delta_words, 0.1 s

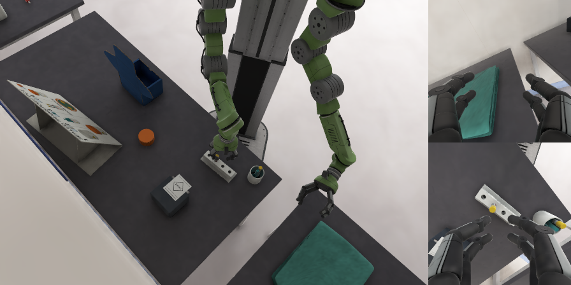R 143 1224 576, 1 100 -1, 100 -1 1, 28, tips 18 -22 147, 18 22 147, -18 22 147, -18 -21 146. L 502 1250 372, -59 21 -78, -65 45 61, 89, tips 18 53 146, 18 -52 147, -18 -52 147, -18 52 147. Base. Camera 1372, 8 89 46, 100 -9 0

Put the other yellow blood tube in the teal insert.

R left 15 up 2 away 4 ccw 2 open 1t500499500i500501500m500499500r500499500 L right 0 tipaway 0 open 1t500501500i500500500m500500500r500500500
